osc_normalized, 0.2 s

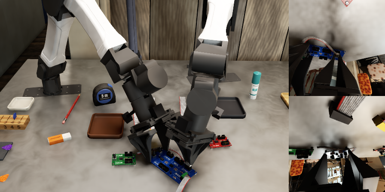R 455 -2 13, 55 36 -76, -54 84 0, 59. L 513 70 33, 23 -33 -92, 83 56 0, 11. Camera 1047 -132 550, -85 14 -52, 16 99 0

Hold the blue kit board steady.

[0.000, 0.000, 0.000, 0.000, 0.000, 0.000, -0.48, 0.000, 0.000, 0.000, 0.000, 0.000, 0.000, 0.97]
